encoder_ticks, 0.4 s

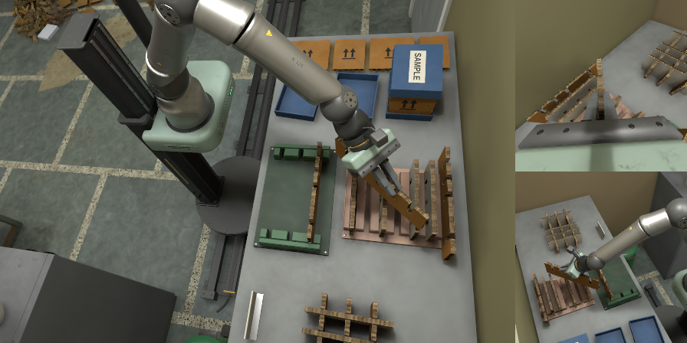R joints 23 29 7 105 -91 21 -74, 641 -263 1035, 55 -50 -67, -68 -74 0, 9. Torso joints 541. Camera 557 -599 1797, -26 41 -88, 96 17 -21
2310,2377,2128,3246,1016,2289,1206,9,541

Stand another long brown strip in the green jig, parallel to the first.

2466,2351,2237,3307,628,2150,1386,7,541
